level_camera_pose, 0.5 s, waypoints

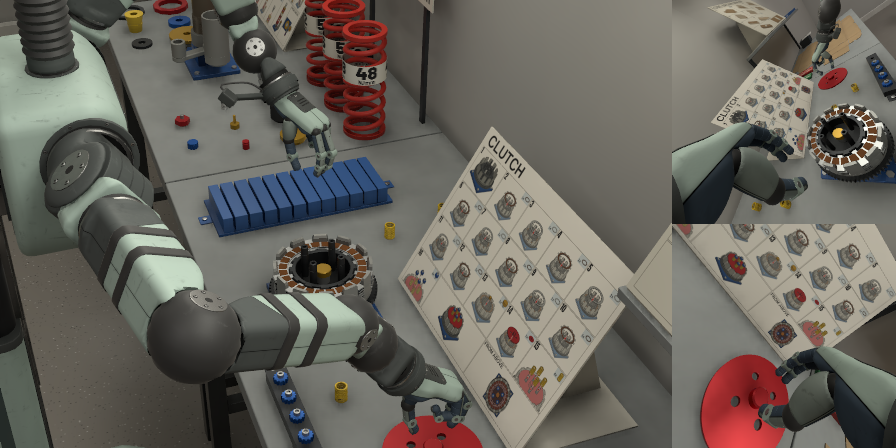R 119 994 973, 0 100 -1, 94 0 33, 38, tips 12 14 104, 20 64 105, 6 64 105, -8 34 55. L -53 861 1407, 4 98 -18, -85 12 51, 30, tips 12 -18 104, 20 -61 106, 6 -61 105, -8 -34 55. Base. Camera 1054, -1 57 82, 100 1 0
R530749493500600499594500533038t500500500i500500500m500500500r500500500 L487715602504598482415512551030t500500500i500500500m500500500r500500500 B500500500

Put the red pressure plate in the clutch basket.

R530758492500600499594500533038t500501500i500499500m500499500 Lm500501500
